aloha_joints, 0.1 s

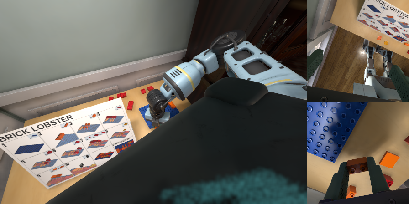R joints 108 45 -122 123 -105 62 -47, 331 -199 54, -12 3 -99, -79 -61 8, 30. L joints 11 140 44 84 -40 113 -151, 371 332 633, 0 0 -100, 0 -100 0, 110. Torso joints 447. Base. Head -35 54. Camera 150 -42 610, 48 -34 -81, -58 -82 0
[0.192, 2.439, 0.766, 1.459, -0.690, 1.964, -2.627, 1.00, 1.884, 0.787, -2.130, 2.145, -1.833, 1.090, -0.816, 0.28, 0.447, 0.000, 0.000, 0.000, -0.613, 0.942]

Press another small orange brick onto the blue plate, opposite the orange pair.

[0.194, 2.441, 0.767, 1.457, -0.690, 1.967, -2.627, 1.00, 1.904, 0.875, -2.127, 2.064, -1.724, 1.043, -0.748, 0.00, 0.446, 0.000, 0.000, 0.000, -0.614, 0.942]
